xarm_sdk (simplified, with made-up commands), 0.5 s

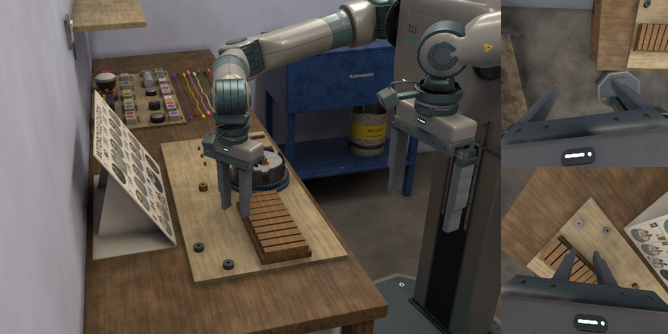R 646 35 924, -1 -1 -100, 47 -88 0, 43. L 455 392 1080, 0 0 -100, 0 -100 0, 128. Base. Camera 1021 976 1552, -36 -81 -46, -91 41 -2
right.set_servo_cartesian([646.1, 34.7, 924.0, 179.8, 0.7, 28.2])
right.set_gripper_position(284)
left.set_servo_cartesian([455.3, 392.0, 1080.0, 180.0, 0.1, 0.1])
left.set_gripper_position(850)
base.move(0.0, 0.0, 0.0)

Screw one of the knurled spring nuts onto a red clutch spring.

right.set_servo_cartesian([690.2, 91.4, 871.3, 179.8, 0.0, 44.7])
base.move(0.0, 0.1, 0.0)
